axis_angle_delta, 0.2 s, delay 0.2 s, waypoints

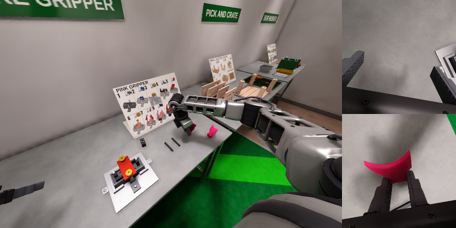R 474 -306 62, -9 -30 -95, -100 4 8, 25. L 410 296 176, 55 -20 -81, -34 -94 0, 110. Base. Camera 118 -37 524, 71 -34 -61, -43 -90 0

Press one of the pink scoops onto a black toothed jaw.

right position: 0.3 2.7 0.8; rotation: 0.28 0.17 0.94 17.7; gripper: 0.0
left position: 0.0 0.0 0.0; rotation: -0.62 -0.59 -0.51 0.2
base: 0.0 0.0 0.0
